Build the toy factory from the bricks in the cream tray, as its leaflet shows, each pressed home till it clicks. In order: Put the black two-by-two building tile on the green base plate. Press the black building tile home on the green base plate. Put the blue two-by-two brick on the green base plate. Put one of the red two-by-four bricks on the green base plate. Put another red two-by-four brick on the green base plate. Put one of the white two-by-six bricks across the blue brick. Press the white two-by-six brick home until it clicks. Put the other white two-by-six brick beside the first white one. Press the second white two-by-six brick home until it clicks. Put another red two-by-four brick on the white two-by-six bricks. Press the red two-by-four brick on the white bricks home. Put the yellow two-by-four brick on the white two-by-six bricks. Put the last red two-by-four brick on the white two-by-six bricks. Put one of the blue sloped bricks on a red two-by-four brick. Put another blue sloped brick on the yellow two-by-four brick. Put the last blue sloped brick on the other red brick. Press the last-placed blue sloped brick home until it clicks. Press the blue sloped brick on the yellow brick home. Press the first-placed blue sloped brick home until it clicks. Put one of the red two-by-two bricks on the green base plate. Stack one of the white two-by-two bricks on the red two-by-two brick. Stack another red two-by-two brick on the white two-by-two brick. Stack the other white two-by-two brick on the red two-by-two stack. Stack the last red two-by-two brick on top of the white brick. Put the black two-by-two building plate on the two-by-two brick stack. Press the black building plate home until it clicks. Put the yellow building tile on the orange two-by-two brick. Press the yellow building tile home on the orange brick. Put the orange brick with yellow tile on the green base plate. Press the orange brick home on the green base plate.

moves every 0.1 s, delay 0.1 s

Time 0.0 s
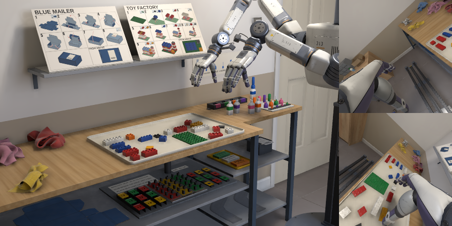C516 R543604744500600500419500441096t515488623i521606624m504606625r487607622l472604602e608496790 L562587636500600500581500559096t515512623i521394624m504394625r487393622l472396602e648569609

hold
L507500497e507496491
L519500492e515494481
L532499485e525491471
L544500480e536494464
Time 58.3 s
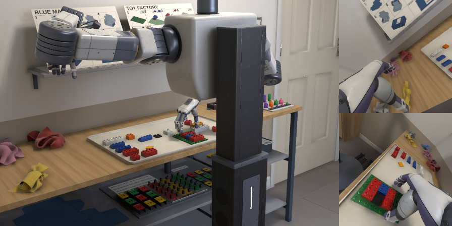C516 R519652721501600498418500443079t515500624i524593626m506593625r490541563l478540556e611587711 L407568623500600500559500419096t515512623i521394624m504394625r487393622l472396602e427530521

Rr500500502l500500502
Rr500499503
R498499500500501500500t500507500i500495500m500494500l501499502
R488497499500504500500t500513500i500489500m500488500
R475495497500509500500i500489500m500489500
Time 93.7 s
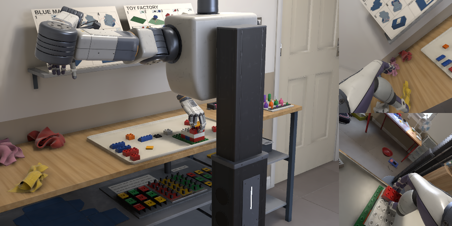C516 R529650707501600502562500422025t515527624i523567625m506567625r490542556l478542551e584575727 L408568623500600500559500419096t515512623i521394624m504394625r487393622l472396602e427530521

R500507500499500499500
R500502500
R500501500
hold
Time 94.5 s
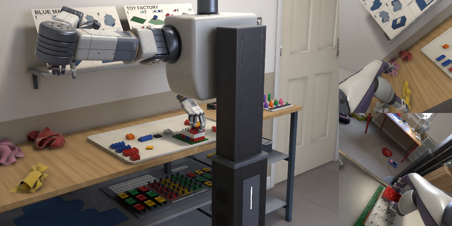C516 R529650708502600501562500422025t515527624i523567625m506567625r490542556l478542551e584575727 L407568623500600500559500419096t515512623i521394624m504394625r487393622l472396602e427530521

R499499500
R499501500
R500502499
R500501498
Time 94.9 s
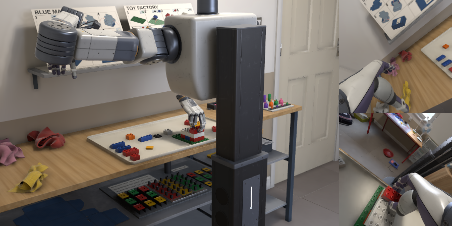C516 R529650708502600501564500423025t515527624i523567625m506567625r490542556l478542551e584575727 L407568623500600500559500419096t515512623i521394624m504394625r487393622l472396602e427530521

R501501498
hold
R502501499
R502501500
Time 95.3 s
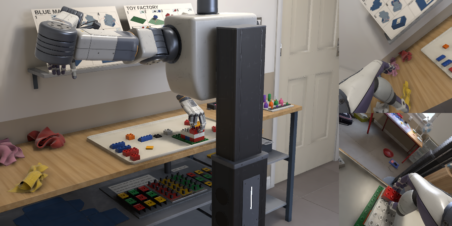C516 R529650707502600501564500423025t515526624i523567625m506567625r490542556l478542551e584575727 L407568623500600500559500419096t515512623i521394624m504394625r487393622l472396602e427530521

R501501501
R500502502
R500502501
R500503500
R500507501
R500511501
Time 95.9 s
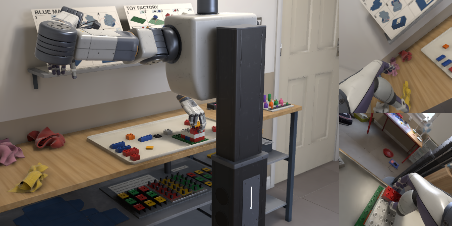C516 R529650707502600501564500423025t515527624i523567625m506567625r490542556l478542551e584575727 L407568623500600500559500419096t515512623i521394624m504394625r487393622l472396602e427530521

R500513501
R500516501
hold
hold
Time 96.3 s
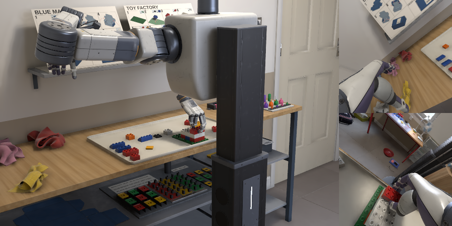C516 R529650707501600502564501423025t515527624i523567625m506567625r490542556l478542551e584575727 L408568622500600500559500419096t515512623i521394624m504394625r487393622l472396602e427530521

R500511501
R501506501
R500505501
hold
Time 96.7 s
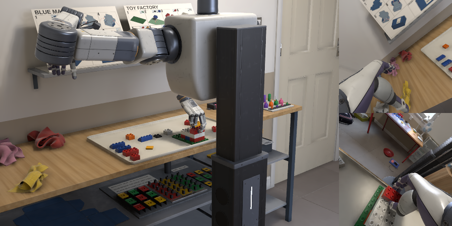C516 R529650707502600501564500423025t515527624i523567625m506567625r490542556l478542551e584575727 L407568623500600500559500419096t515512623i521394624m504394625r487393622l472396602e427530521

hold
R500504500t503525491i499487496m500487495r500501500
Rt501509498i500496499m500495499
R500503501t500499500i500501500m500501500r500499500
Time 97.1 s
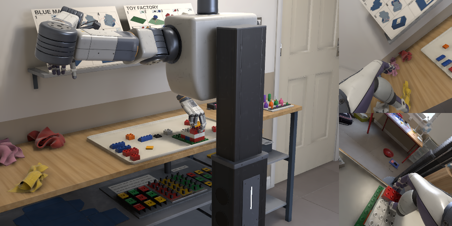C516 R529650707502600501564500423026t515526624i523567625m506567625r490543556l478542551e584575727 L407568623500600500559500419096t515512623i521394624m504394625r487393622l472396602e427530521

R500501501t500497500i500503500m500503500r500499500
R500494501t500496500i500505500m500505500
R501486500t500483500i500517500m500517500r500499504l500498504
R505480495t500484500i500514500m500514500l500499503
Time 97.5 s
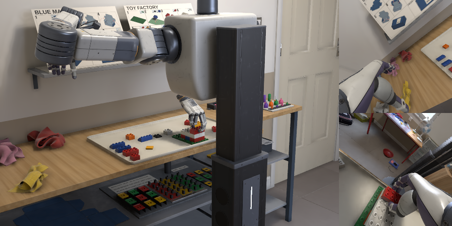C516 R529648707502600501564500423041t515519624i523575625m506575625r490541557l478541551e585574727 L407568623500600500559500419096t515512623i521394624m504394625r487393622l472396602e427530521

R510480489499500501500t500489500m500509500r500499507l501498505
R512488486t500497500l501499502e514492501
R512496486499500501500r500500504l500500502
R509502489499500501500r500500502l500500502
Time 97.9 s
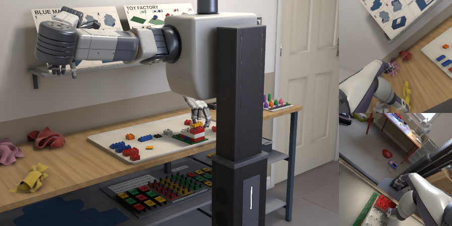C516 R534642702500600500564500424061t515508624i523584625m506584625r490540564l478540556e590571727 L407568623500600500559500419096t515512623i521394624m504394625r487393622l472396602e427530521

R506505493t500501500r500500502
R503507497
R502510499l501500502
R500513500
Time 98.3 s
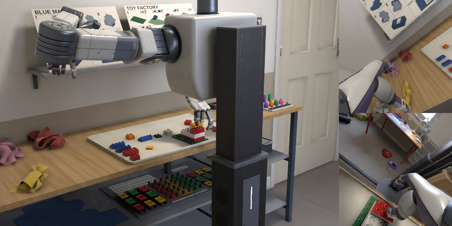C516 R536645700500600500564500423060t515509624i523584625m506584625r490540566l478539558e592573726 L407568623500600500559500419096t515512623i521394624m504394625r487393622l472396602e427530521

R500515500
R500516500
R501520500t500500501
R501521501
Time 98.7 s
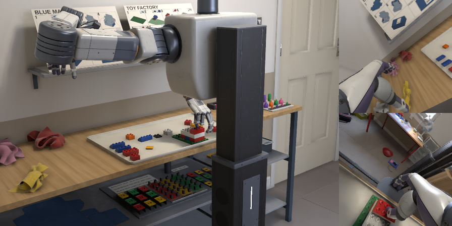C516 R535647700498600503564504423060t517509623i523584625m506584625r490540566l479540559e592573726 L408568622500600501559500419096t515512623i521394624m504394625r487393622l472396602e427530521

R501522502t498500502
hold
R501520502t497499502
R501512502
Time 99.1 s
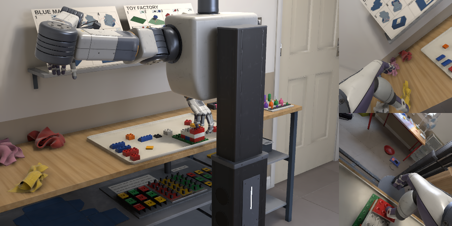C516 R535647700496600505564507423059t517510624i523584625m506584625r490540566l479540559e593573726 L408568622500600500559500419096t515512623i521394624m504394625r487393622l472396602e428530521

R501502502t496499502
R500494502
R500487502
R500488500t498498500
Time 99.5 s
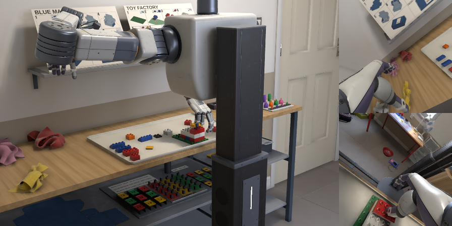C516 R535645700499600501564501423060t513509626i523584625m506584625r490540566l479540559e593573726 L407568624500600500559500419096t515512623i521394624m504394625r487393622l472396602e427530521

Rt500499499
R500499499t502500499
hold
hold
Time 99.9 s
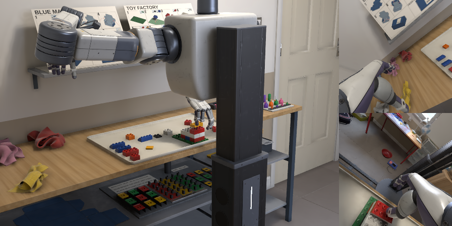C516 R536643700500600500564500423060t515509625i523584625m506584625r490540566l479540559e592572726 L407568623500600500559500419096t515512623i521394624m504394625r487393622l472396602e427530521

hold
R499497512500506500500t500489500i500511500m500512500
R498494526500513500500
R497496540500522500500
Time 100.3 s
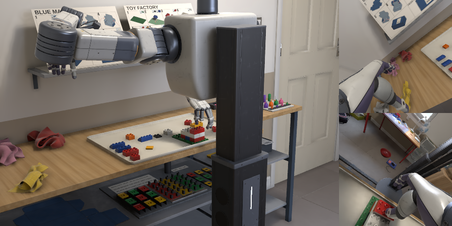C516 R535642705500600500557500418077t515501625i523593625m506593625r490540566l479540559e594571727 L407568623500600500559500419096t515512623i521394624m504394625r487393622l472396602e427530521

R497500548500529500500e512490501
R497501551500533500500
R496500549501534500500
R497500547501535500500
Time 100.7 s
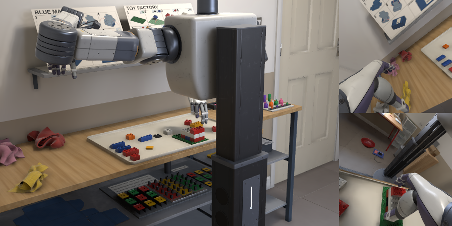C516 R534642726500600500514500401083t515498625i523595625m506596625r490540566l479540559e598568727 L407568623500600500559500419096t515512623i521394624m504394625r487393622l472396602e427530521

R497501546501534501500
R497502547500534501500
R497504547500534500500
R496509548501533500500e494502501
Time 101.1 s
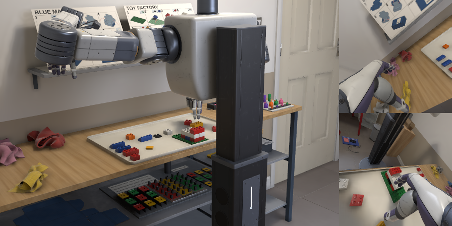C516 R533642746500600499464499407083t515498625i523595625m506596625r490540566l479540559e600569726 L407568623500600500559500419096t515512623i521394624m504394625r487393622l472396602e427530521

R496514547501531500500e490504501
R496520538501526500500e487508500
R497525527501519500500
R498523514501510500500
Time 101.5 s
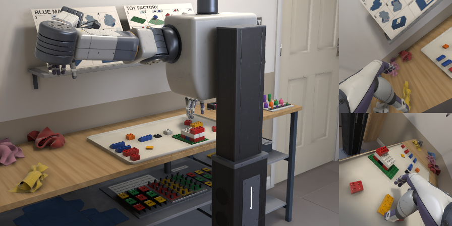C516 R532650762500600500431500427083t515498625i523595625m506596625r490540566l479540559e594572726 L407568623500600500559500419096t515512623i521394624m504394625r487393622l472396602e427530521

R499518504
R500509500
hold
hold
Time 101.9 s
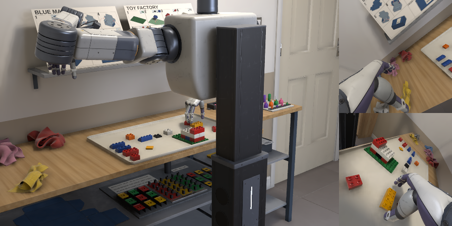C516 R532655763500600500429500429083t515498625i523595625m506596625r490540566l479540559e592574726 L407568623500600500559500419096t515512623i521394624m504394625r487393622l472396602e427530521

R500510500t500504500i500494500m500495500
R500519500
R499517500t500504500i500494500m500495500
R499509500t500504500i500494500m500495500
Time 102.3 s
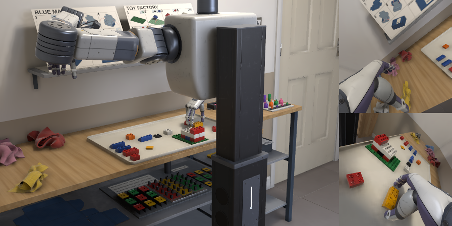C516 R532660763500600500429500429073t515502625i523589625m506591625r490540566l479540559e589577725 L407568623500600500559500419096t515512623i521394624m504394625r487393622l472396602e427530521

Ri500494500m500495500
Rt500503500i500494500m500495500
R500500500t500503500i500495500m500495500
Rt500504500i500495500m500495500
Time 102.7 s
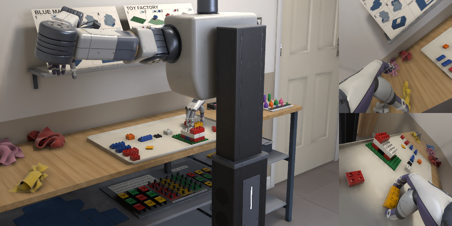C516 R532661763500600500429500429063t515505625i523582625m506585625r490540566l479540559e588578725 L407568623500600500559500419096t515512623i521394624m504394625r487393622l472396602e427530521

Rt500499500i501500500m500495500
Rm500495500
R500499500t500507500i500496500m500497500
R500497500t501526498i499488499m500491498r500500498l500500498
R500488499t503541493i498482498m500485496r500500497
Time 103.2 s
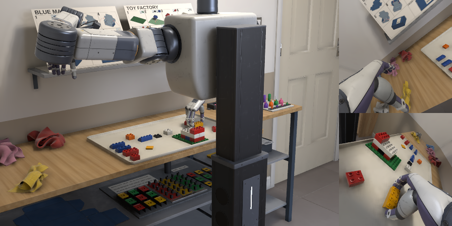C516 R532661763500600500429500429060t515506625i524581625m506581625r490540566l479540559e588577725 L407568623500600500559500419096t515512623i521394624m504394625r487393622l472396602e427530521

R499478496t503543490i498480496m500481494r500500497l501500497
R498470485500501500500t503543490i498477496m499479494r500500497
R496468470500502500500r500500497l501501498e537479499
R494474457500503500500r500500497l500500498
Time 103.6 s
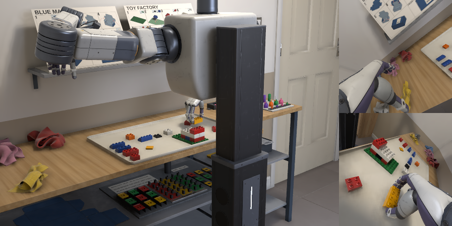C516 R531651759500600501429501430057t515508625i524581625m506581625r490540562l479540556e599571725 L407568623500600500559500419096t515512623i521394624m504394625r487393622l472396602e427530521

R493484451499503501500t504543489r500500497l500500498
R492493447499503501500
R492498446499503500500r500501497l500501498
R491499447499503500500
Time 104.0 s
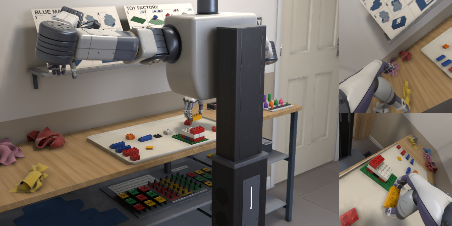C516 R527645738500600501426501433057t515509625i524581625m506581625r490540559l479540553e611568722 L407568623500600500559500419096t515512623i521394624m504394625r487393622l472396602e427530521

R492500450499503500500
R493502457500503501500t503542489m500479494r500501499l500501499
R495504466e503498499
R497506479
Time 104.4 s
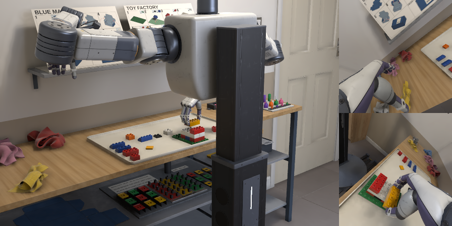C516 R524645718500600501423500437057t515509625i524581625m506581625r490541557l478541552e614567720 L407568623500600500559500419096t515512623i521394624m504394625r487393622l472396602e427530521

R498508490r499501499l500500499
R499507496499500500500
hold
hold
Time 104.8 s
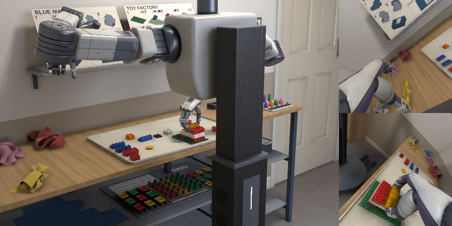C516 R523648714500600500423500437057t515509624i524581625m506581625r490542556l478542551e614568720 L407568623500600500559500419096t515512623i521394624m504394625r487393622l472396602e427530521

hold
R501501499499500499500
R501502498497501499500
R500502499
R500502500
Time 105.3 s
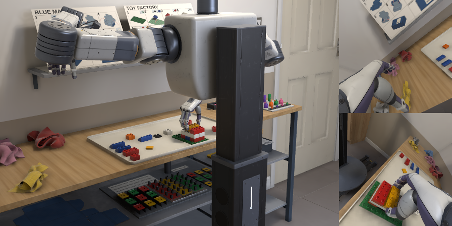C516 R523649713500600497422499437057t515509624i524581625m506581625r489542556l478542551e613568720 L407568623500600500559500419096t515512623i521394624m504394625r487393622l472396602e427530521

R500502499
R500502498
hold
R501501498
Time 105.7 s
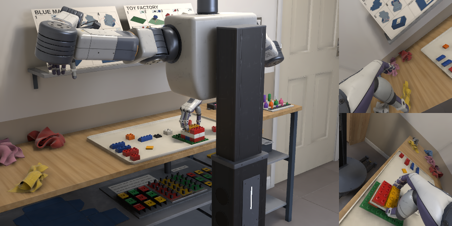C516 R523649713500600498422499437057t514508624i524580625m506581625r489542556l478542551e613569720 L407568623500600500559500419096t515512623i521394624m504394625r487393622l472396602e427530521

R502502499
R502502500
R501502501
R500502502
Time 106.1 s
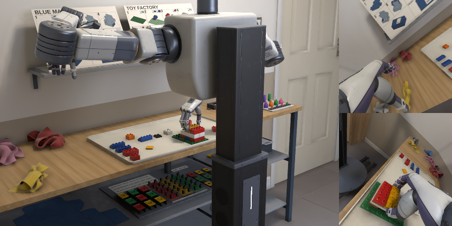C516 R524649713500600498422499437057t514508624i524580625m506581625r489542556l478542551e614569720 L407568623500600500559500419096t515512623i521394624m504394625r487393622l472396602e427530521

R500502501
R500503500
R500507500
R500511500
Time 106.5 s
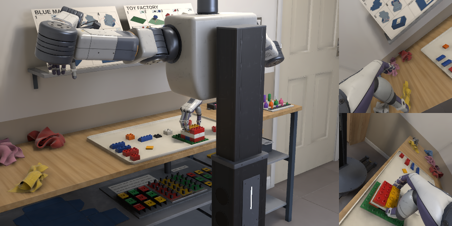C516 R524649713500600497422499437057t515508624i524580625m506580625r489542556l478542551e613569720 L407568623500600500559500419096t515512623i521394624m504394625r487393622l472396602e427530521

R500513500
R501514500
R501513501
R501512501
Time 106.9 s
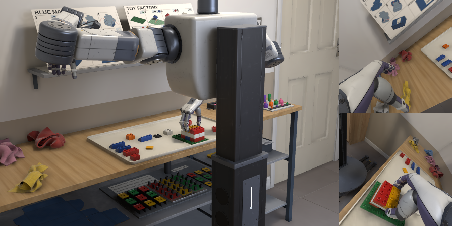C516 R523650713500600498422499437057t515507624i524579625m506580625r489542556l478542551e613569720 L408568623500600500559500419096t515512623i521394624m504394625r487393622l472396602e427530521

R501507501
R501502501
R501501501
hold
hold
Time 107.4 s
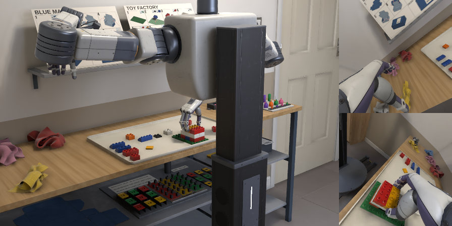C516 R523650713501600497422499437057t515508624i524580625m506580625r489542556l478542551e613569720 L407568623500600500559500419096t515512623i521394624m504394625r487393622l472396602e427530521

hold
Rt502533494i498483497m500484496r500501500
R500501501t501511499i499494499m500495499r500501500
R500500501t500499500i500501500m500501500r500499500
R500498501t500497500i500503500m500503500r500499500
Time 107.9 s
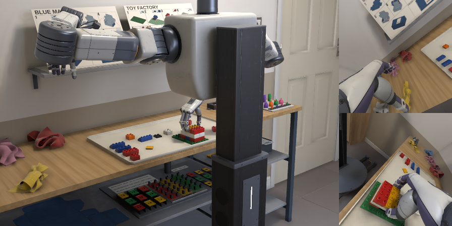C516 R523650713501600497422499437059t515507624i524580625m506581625r490543556l478542551e613569720 L407568623500600500559500419096t515512623i521394624m504394625r487393622l472396602e427530521

R499489500t500495500i500505500m500505500
R495480497t500487500i500516500m500516500r500499504l501499503
R481481488t500491500i500513500m500513500l500499503
R467488479t500497500m500508500r500499507l501498506
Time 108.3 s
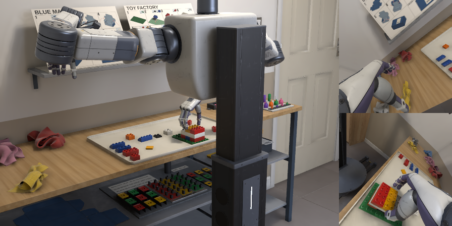C516 R522645712500600497422499437081t515496624i524593626m507592625r490541558l478541552e612568721 L407568623500600500559500419096t515512623i521394624m504394625r487393622l472396602e427530521

R457494473500501500500i500501500m500501500l500499503
R455499472t500502500r500500504e462512510
R454500471501501500500t500502500l500500502
R455500472r500500502
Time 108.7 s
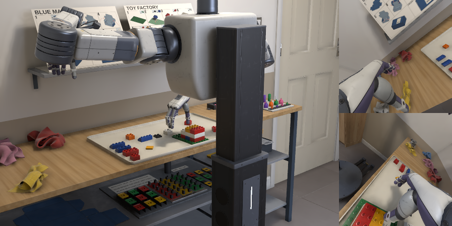C516 R504643701501600498421499438084t515497624i524596626m507596625r490541564l478540556e597573725 L407568623500600500559500419096t515512623i521394624m504394625r487393622l472396602e427530521

R456499472501501501500
R456500472l501500502
R456500472501502500500
R455500472
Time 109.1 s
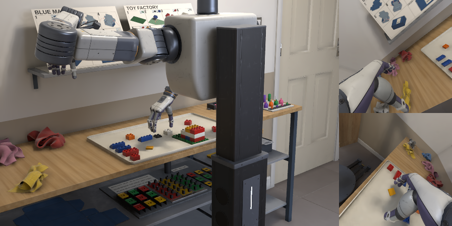C516 R485643690500600499421500439083t515498624i524596626m507596625r490540566l479539559e578580725 L407568623500600500559500419096t515512623i521394624m504394625r487393622l472396602e427530521

R455502472501501501500e453509492
R456505472
R459509474500501501500
R462515476
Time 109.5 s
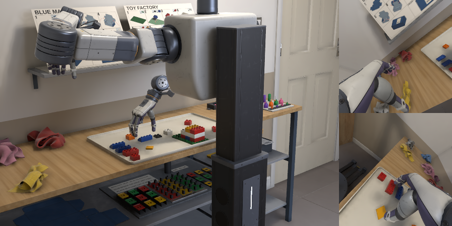C516 R466644678500600500420500440083t515498624i524596626m507596625r490540566l479539559e557584720 L407568623500600500559500419096t515512623i521394624m504394625r487393622l472396602e427530521

R472520482501501500500
R482522489
R492519495
R498514498
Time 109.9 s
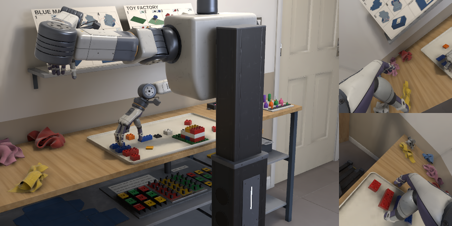C516 R455652672501600500419501441083t515498624i524596626m507596625r490540566l479539559e548589714 L407568623500600500559500419096t515512623i521394624m504394625r487393622l472396602e427530521

R500507500
hold
hold
hold
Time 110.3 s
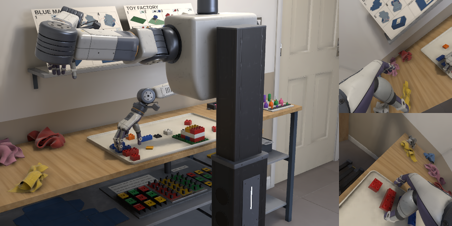C516 R455655671500600500419501441083t515498624i524596626m507596625r490540566l479539559e548590713 L407568623500600500559500419096t515512623i521394624m504394625r487393622l472396602e427530521

R501510501t500506500i500496500m500495500
R501519502
R501517501t500506500i500496500m500495500
R500509501t500506500i500496500m500495500
